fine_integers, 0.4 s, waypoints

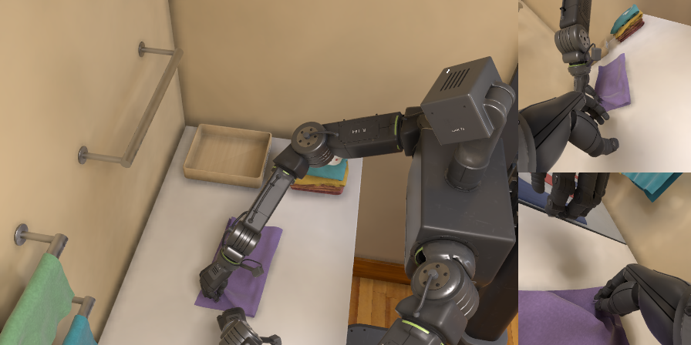R 554 79 819, 0 0 -100, 72 70 0, 0, tips 12 33 106, 20 41 105, 4 42 107, -11 39 102, -23 40 92. L 465 194 883, 2 -4 -100, -41 91 -5, 32, tips 12 -17 104, 17 -61 105, 4 -62 105, -10 -62 102, -23 -63 92. Base. Camera 302 765 2121, 13 -65 -75, -98 -20 0
55409,7862,81946,-12262,-28916,-38,0,1202,3327,10562,1953,4098,10520,360,4151,10675,-1090,3869,10176,-2349,4025,9183,46484,19441,88253,-6520,30648,-745,3184,1211,-1714,10438,1722,-6141,10498,357,-6176,10540,-1020,-6153,10229,-2324,-6317,9206,0,0,0

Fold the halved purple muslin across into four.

55920,8220,83009,-12273,-28959,89,0,1463,5366,9786,1691,3181,10139,408,3391,10282,-1084,3894,10214,-2340,4049,9180,46481,19442,88253,-6520,30648,-747,3201,1223,-1700,10440,1721,-6147,10496,359,-6182,10537,-1018,-6159,10225,-2317,-6253,9200,-4,1,1
